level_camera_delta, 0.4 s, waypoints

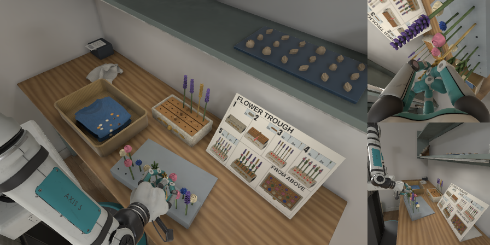R -39 612 295, 37 50 78, -90 0 43, 18, tips 0 -6 144, -10 3 116, 12 19 146, -13 18 146, 21 7 90. Base. Camera 847, 1 76 65, 100 -2 0

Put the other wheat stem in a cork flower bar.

R496398506504506519485t500506496i498501496m499495498r502496498l499500503 B500500500
